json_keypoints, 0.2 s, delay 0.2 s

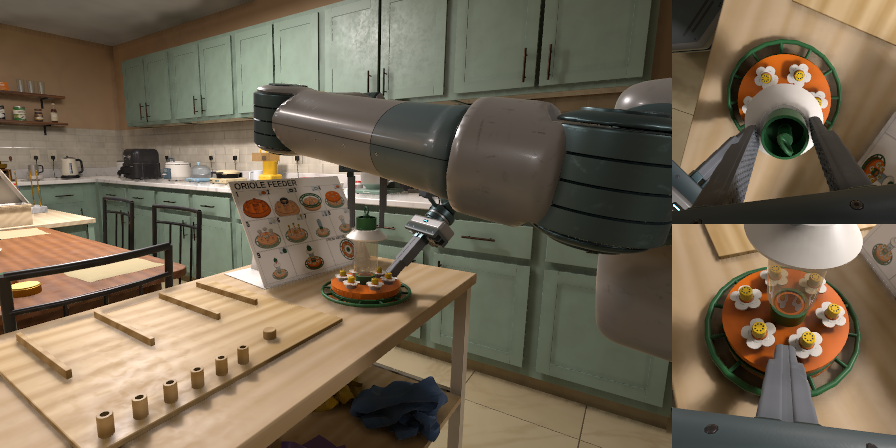R 640 -31 869, 15 70 -70, 98 -20 1, 0. L 654 41 999, 0 0 -100, 65 76 0, 57. Base. Camera -90 626 1154, 82 -55 -17, -56 -83 0
{"right": {"points": [621.9, -115.2, 952.4, 629.8, -29.1, 868.6, 649.4, -33.1, 868.7]}, "left": {"points": [654.3, 40.6, 1118.5, 679.2, 70.0, 998.6, 629.0, 11.6, 998.5]}, "base": [0.0, 0.0, 0.000]}

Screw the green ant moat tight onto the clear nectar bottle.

{"right": {"points": [621.9, -114.5, 947.6, 629.2, -29.3, 862.9, 648.8, -33.3, 862.9]}, "left": {"points": [654.6, 40.8, 1118.9, 662.9, 78.9, 999.0, 646.4, 3.6, 998.7]}}
